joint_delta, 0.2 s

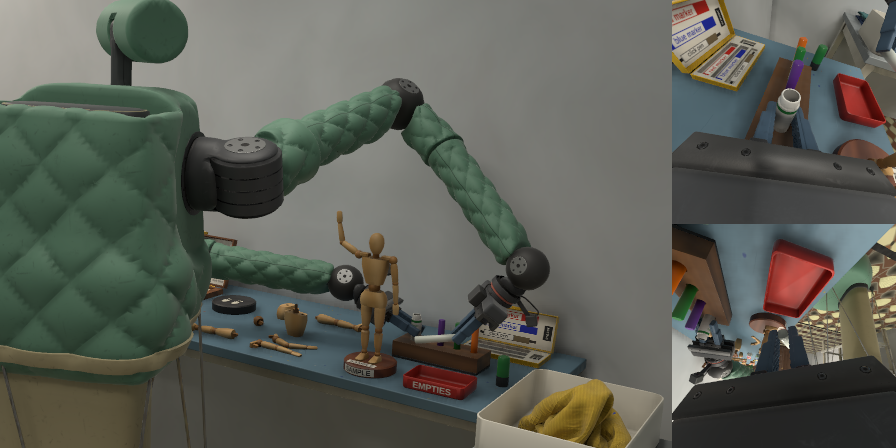R joints 107 19 119 117 70 87 132, 344 -643 122, 10 63 -77, -96 -14 -24, 14. L joints 62 -6 -93 81 99 -25 -41, 547 -534 64, -23 -88 -41, -97 25 0, 23. Torso joints 654. Base. Camera -1553 -741 691, 97 19 -18, 20 -98 5

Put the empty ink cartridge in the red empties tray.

R470515515483507513583486 L501500500501500500502477 T498 B500500500
